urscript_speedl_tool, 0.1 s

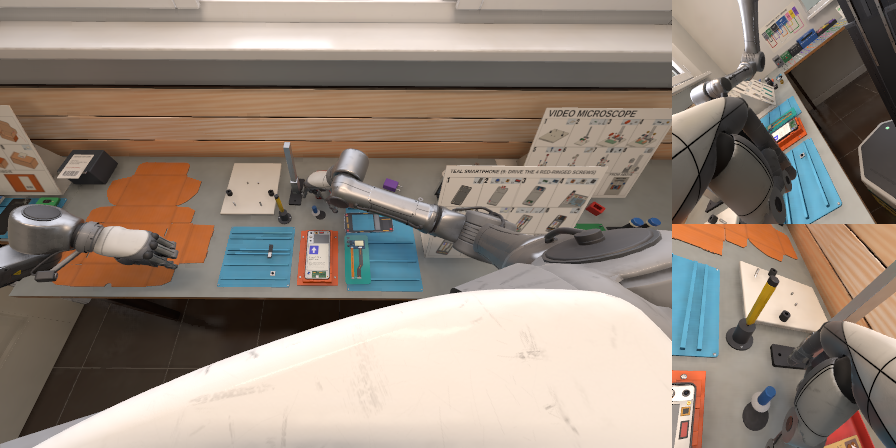R -56 674 468, 1 100 -5, -83 4 56, 73, tips 9 -10 133, 17 112 134, 7 47 84, -11 43 71. L -407 582 217, 31 95 0, -95 31 0, 0, tips 23 -48 87, 19 -52 134, 6 -47 80, -11 -44 71. Base. Head -18 60. Camera 744, 0 87 50, 100 0 0

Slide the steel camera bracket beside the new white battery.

speedl(in_tool([0.000, 0.000, 0.000, 0.00, 0.00, 0.00]), a=5) # right
rq_move(74) # right
set_thumb([0.000, 0.000, 0.000]) # right
set_index([0.000, 0.000, 0.000]) # right
set_middle([0.000, 0.000, 0.000]) # right
set_ring([0.000, 0.000, 0.000]) # right
speedl(in_tool([0.000, 0.000, 0.000, 0.00, 0.00, 0.00]), a=5) # left
rq_move(255) # left
set_thumb([0.000, 0.000, 0.000]) # left
set_index([0.000, 0.000, 0.000]) # left
set_middle([0.000, 0.000, 0.000]) # left
set_ring([0.000, 0.000, 0.000]) # left
set_base([0.000, 0.000, 0.00])
set_head([0.00, 0.00])
